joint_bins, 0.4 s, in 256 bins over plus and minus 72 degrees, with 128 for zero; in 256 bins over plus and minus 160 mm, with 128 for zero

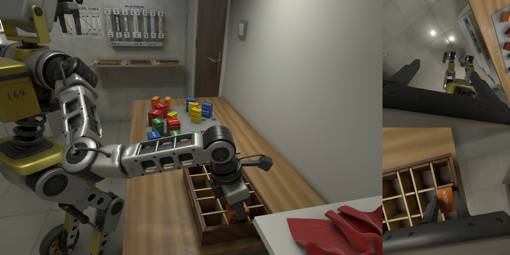R joints 129 132 -97 77 -116 86 -13, 95 -754 82, 24 -24 -94, -70 -71 0, 31. L joints -9 139 42 101 144 -100 39, 325 240 411, 0 0 -100, 0 -100 0, 110. Torso joints 373. Base. Camera -294 -850 507, 75 47 -47, 55 -83 4

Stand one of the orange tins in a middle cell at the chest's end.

128 128 128 128 128 128 128 107 128 128 128 128 128 128 128 255 128 128 128 128
